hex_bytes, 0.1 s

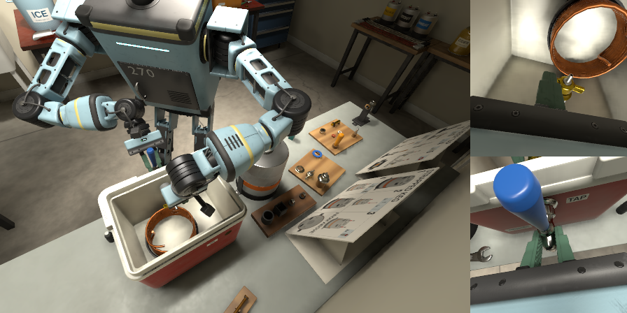R -227 629 463, 36 73 -57, -83 -2 -56, 21. L -116 616 349, -16 96 25, -83 1 -56, 0. Base. Camera 1542, 4 76 65, 100 -6 0

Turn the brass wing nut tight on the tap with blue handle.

800800800800800800FF081D7F38437F180A807FFF800800800
